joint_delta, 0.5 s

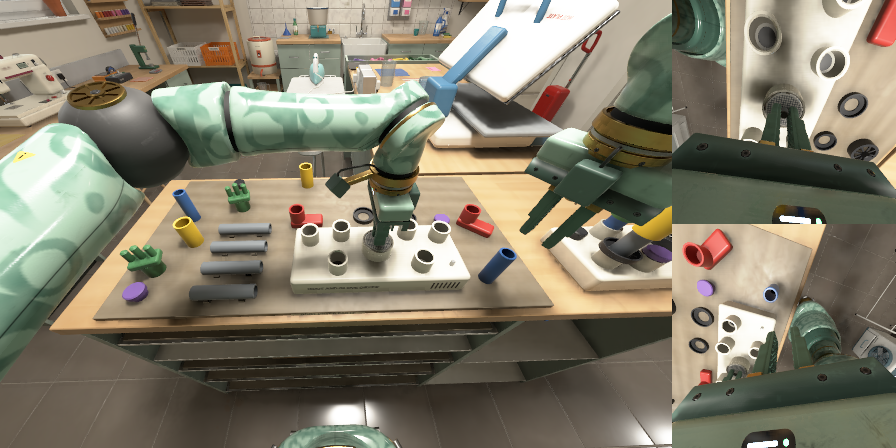R joints 141 68 -109 128 -107 120 -102, 361 -293 199, 0 -1 -100, -87 -50 0, 19. L joints 110 -4 -95 80 -111 104 -39, 441 -93 107, 0 1 -100, 100 0 0, 11. Torso joints 294. Base. Camera 164 -3 430, 69 -2 -72, -3 -100 0

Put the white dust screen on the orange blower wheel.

L496499498501498496504515 B500500500
